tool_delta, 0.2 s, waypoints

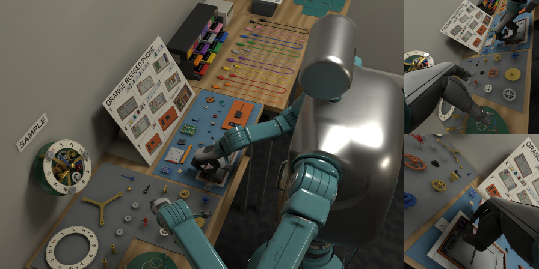R -2 1237 968, 0 100 0, -94 0 35, 2, tips 18 34 106, 19 57 108, 6 44 65. L -111 1103 668, 0 100 0, 50 0 -87, 96, tips 15 12 123, 21 -106 124, 4 -106 125. Base. Camera 1253, -1 73 68, 100 1 0

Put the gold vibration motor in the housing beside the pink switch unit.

R500501504500500500498t500503498i501496498m500500500 L500500500 B500500500
